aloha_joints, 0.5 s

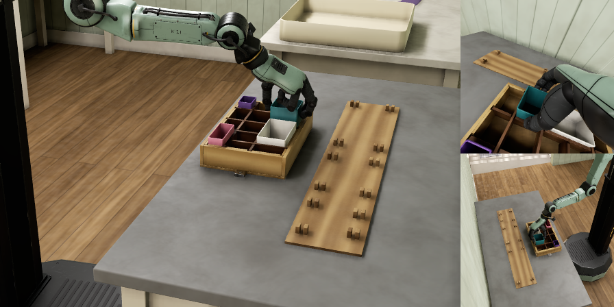R joints -6 9 78 12 -48 14, 648 131 86, 3 35 -94, 100 -10 -1, 71, tips 19 8 149, 31 98 150, 8 98 150, -14 51 68. Torso joints 835. Base. Camera 838 -1557 748, -18 89 -42, 98 20 2
[-0.104, 0.158, 1.367, 0.206, -0.833, 0.238, 0.62, 0.019, 0.008, 0.149, 0.031, 0.098, 0.150, 0.008, 0.098, 0.150, -0.014, 0.051, 0.068, 0.835, 0.000, 0.000, 0.000]

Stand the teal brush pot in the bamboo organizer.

[-0.104, 0.156, 1.392, 0.203, -0.854, 0.244, 0.74, 0.019, 0.004, 0.149, 0.031, 0.108, 0.150, 0.008, 0.108, 0.150, -0.014, 0.049, 0.079, 0.835, 0.000, 0.000, 0.000]
